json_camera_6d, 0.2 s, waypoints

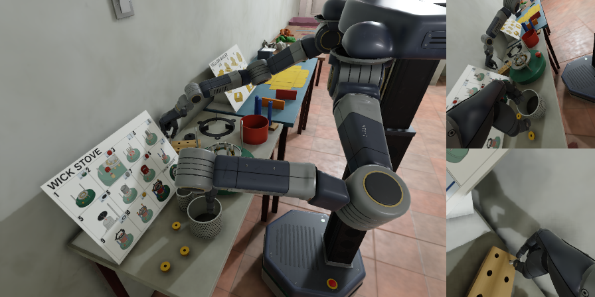R -244 -58 1140, -5 80 60, -100 -6 1, 0, tips 15 35 124, 16 54 125, 6 44 72, -10 40 64, -21 39 58. L -33 136 655, 4 80 59, 6 59 -80, 39, tips 15 -20 124, 23 -73 126, 6 -74 126, -10 -40 65, -21 -39 60. Base. Camera 700, -4 -80 -59
{"right": {"position": [-0.244, -0.058, 1.140], "rotation": [-0.043, 0.596, -0.802, -0.998, -0.062, 0.008], "gripper": 0.000, "thumb": [0.015, 0.035, 0.124], "index": [0.016, 0.054, 0.125], "middle": [0.006, 0.044, 0.072], "ring": [-0.010, 0.040, 0.064], "little": [-0.021, 0.039, 0.058]}, "left": {"position": [-0.033, 0.136, 0.655], "rotation": [0.997, -0.067, 0.025, 0.060, 0.592, -0.804], "gripper": 0.039, "thumb": [0.015, -0.020, 0.124], "index": [0.023, -0.073, 0.126], "middle": [0.006, -0.074, 0.126], "ring": [-0.010, -0.040, 0.065], "little": [-0.021, -0.039, 0.060]}, "base": [0.000, 0.000, 0.000]}

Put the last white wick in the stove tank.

{"right": {"position": [-0.242, -0.100, 1.106], "rotation": [-0.041, 0.596, -0.802, -0.998, -0.060, 0.006], "gripper": 0.000, "thumb": [0.016, 0.043, 0.122], "index": [0.017, 0.048, 0.123], "middle": [0.006, 0.044, 0.067], "ring": [-0.010, 0.040, 0.060], "little": [-0.020, 0.039, 0.055]}, "left": {"position": [-0.033, 0.137, 0.655], "rotation": [0.998, -0.066, 0.024, 0.058, 0.592, -0.804], "gripper": 0.040, "thumb": [0.014, -0.020, 0.124], "index": [0.023, -0.073, 0.126], "middle": [0.006, -0.074, 0.126], "ring": [-0.010, -0.040, 0.065], "little": [-0.021, -0.039, 0.060]}, "base": [0.000, -0.001, 0.000]}
